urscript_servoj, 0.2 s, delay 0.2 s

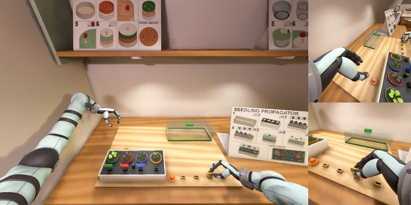R joints 2 85 -32 122 70 -14 58, 374 -275 60, 2 66 -75, 100 -2 0, 1, tips 13 31 105, 18 44 106, 4 45 106. L joints 59 37 -8 54 126 -120 30, 566 225 200, -48 -45 -76, -76 64 11, 32, tips 12 -17 104, 18 -61 105, 4 -62 105. Torso joints 302. Base. Camera 121 0 596, 86 0 -51, 0 -100 0
servoj([0.0380, 1.4766, -0.5539, 2.1297, 1.2156, -0.2479, 1.0183]) # right
rq_move(250) # right
set_thumb([0.013, 0.031, 0.105]) # right
set_index([0.018, 0.044, 0.106]) # right
set_middle([0.004, 0.045, 0.106]) # right
servoj([1.0347, 0.6420, -0.1476, 0.9442, 2.1990, -2.0910, 0.5313]) # left
rq_move(153) # left
set_thumb([0.012, -0.017, 0.104]) # left
set_index([0.018, -0.061, 0.105]) # left
set_middle([0.004, -0.062, 0.105]) # left
set_torso([0.302])
set_base([0.000, 0.000, 0.0000])

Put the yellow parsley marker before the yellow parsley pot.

servoj([0.0337, 1.4652, -0.4583, 2.2030, 1.1698, -0.3728, 1.1747]) # right
rq_move(255) # right
set_thumb([0.014, 0.041, 0.101]) # right
set_index([0.017, 0.038, 0.103]) # right
set_middle([0.004, 0.043, 0.104]) # right
servoj([1.0353, 0.6418, -0.1476, 0.9429, 2.1988, -2.0910, 0.5307]) # left
